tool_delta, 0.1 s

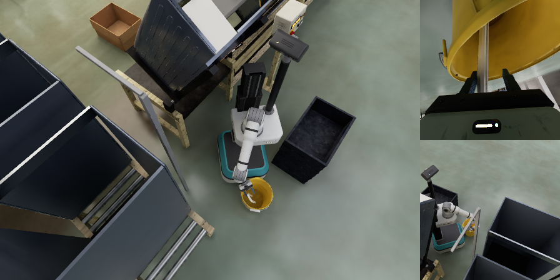R 298 2101 467, 45 67 -59, 88 -22 42, 56. Camera 2382, -2 90 43, 100 3 0

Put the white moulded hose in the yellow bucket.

R499500497500500500510
